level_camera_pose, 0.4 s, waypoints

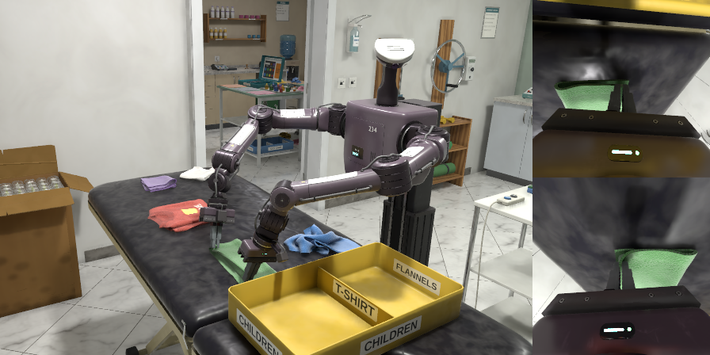R -161 710 1456, -5 90 -42, 88 24 41, 3. L -42 710 1243, -34 93 10, -82 -25 -52, 3. Base. Camera 1576, 0 31 95, 100 -2 0
R460678614495590458588524541003 L489677561466593510418475448003 B500500500

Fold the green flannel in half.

R460678614495591458588524541022 L489678560466593510418475449022
